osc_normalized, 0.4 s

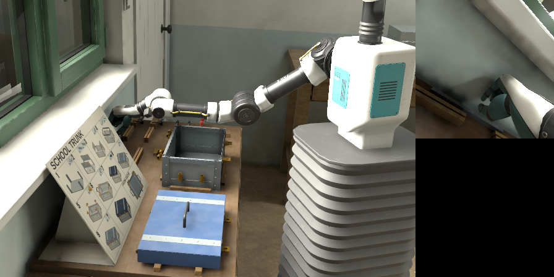R 701 -502 90, 39 -14 -91, 85 -31 42, 0, tips 15 36 124, 16 58 125, 6 44 75, -10 40 66, -22 39 59. Base. Camera 826 1182 765, -26 -89 -38, -96 26 4

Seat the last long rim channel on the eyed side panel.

[0.002, -0.008, -0.160, 0.000, 0.000, 0.000, 0.86, -0.001, -0.031, 0.000, -0.006, 0.029, 0.000, 0.000, 0.000, 0.000, 0.000, 0.000, 0.000, 0.000, 0.000, 0.000, 0.000, 0.000, 0.000]
